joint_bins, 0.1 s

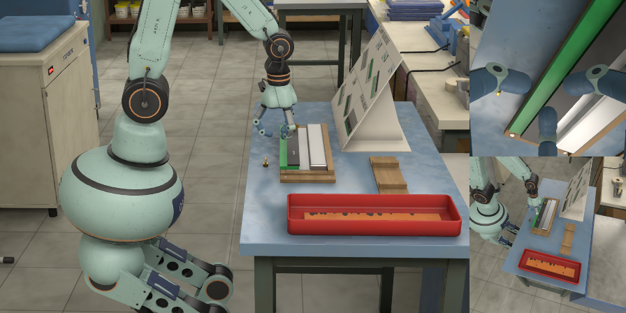R joints -7 -3 132 -2 39 8, 307 41 65, 1 1 -100, 100 0 1, 32, tips 0 -25 133, 20 12 132, -20 12 132. Torso joints 149. Base. Camera 305 -1723 758, -6 92 -39, 100 6 -2

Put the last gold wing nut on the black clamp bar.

138 127 135 131 122 115 59 128 128 128 128 128 128 128 128 128 128 128 128 128
